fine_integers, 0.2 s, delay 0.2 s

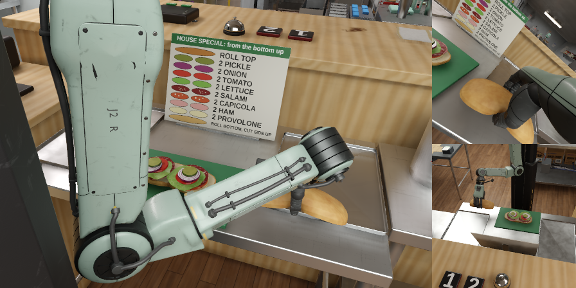R 445 -25 90, 8 5 -100, 87 49 10, 59, tips 20 18 149, 27 95 150, 5 95 150, -16 91 145. Base. Camera -118 -299 609, 61 58 -54, 70 -71 4
44534,-2538,8981,15608,26673,1326,5851,1983,1759,14883,2678,9519,15007,524,9520,14985,-1601,9146,14535,0,0,0

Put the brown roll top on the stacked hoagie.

45387,5091,11668,14647,27257,1435,5431,1973,1984,14877,2678,9319,15007,525,9396,14986,-1603,8882,14542,-1,-5,4
